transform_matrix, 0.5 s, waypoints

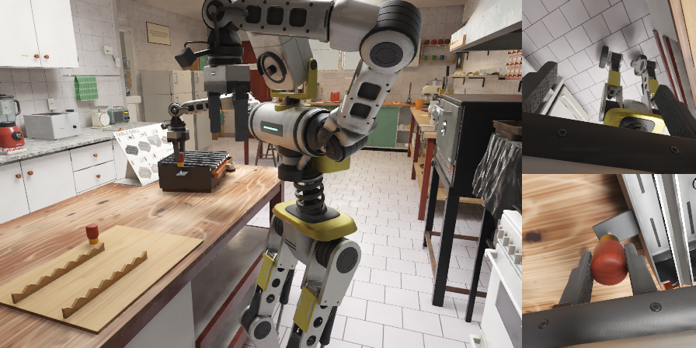R 187 -663 186, 0 0 -100, -74 -67 0, 34. L 341 216 427, 0 0 -100, 0 -100 0, 110. Base. Camera 615 837 527, -47 -84 -27, -87 49 -1
right matrix: 0.673 -0.740 0.002 0.187 -0.740 -0.673 -0.004 -0.663 0.005 0.001 -1.000 0.186; gripper: 0.034
left matrix: 1.000 0.002 0.001 0.341 0.002 -1.000 0.000 0.216 0.001 0.000 -1.000 0.427; gripper: 0.110
base: 0.000 0.000 0.000

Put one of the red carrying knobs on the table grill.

right matrix: 0.672 -0.740 0.003 0.188 -0.740 -0.672 0.004 -0.663 -0.001 -0.005 -1.000 0.155; gripper: 0.000
left matrix: 1.000 0.001 0.001 0.341 0.001 -1.000 0.000 0.216 0.001 0.000 -1.000 0.427
